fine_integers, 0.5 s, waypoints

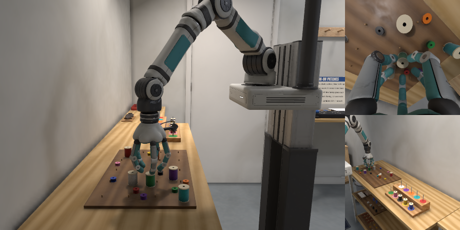R 520 371 77, 0 0 -100, 33 95 0, 46, tips 0 -30 147, 29 -9 147, 18 25 147, -19 25 146, -29 -10 147. Base. Camera 455 1190 396, -1 -98 -18, -100 1 1
52002,37134,7736,-5189,-30979,37,4566,0,-3047,14692,2916,-928,14657,1796,2476,14691,-1850,2541,14624,-2945,-951,14650,0,0,0

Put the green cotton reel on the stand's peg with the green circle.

51884,37035,5150,-5188,-30971,50,2724,0,-1936,14684,2004,-636,14666,1219,1699,14652,-1512,2067,14678,-2032,-653,14659,-4,17,2
